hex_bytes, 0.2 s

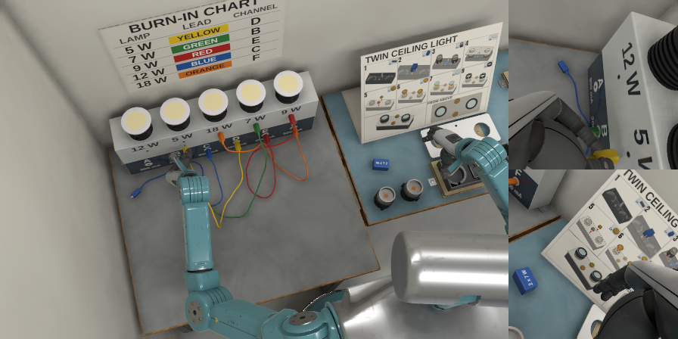R 488 1292 531, 2 100 -7, -27 8 96, 96, tips 15 -12 123, 21 106 124, 4 106 125. L -203 1304 541, 17 44 88, 67 -71 22, 3, tips 17 -33 124, 17 -57 126, 7 -45 63. Base. Camera 1445, -1 93 36, 100 1 0

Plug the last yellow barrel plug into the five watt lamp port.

80080080080080080000080080080080080080080080080082A80182F8078047FCFFF800800800800800800800800800800800800
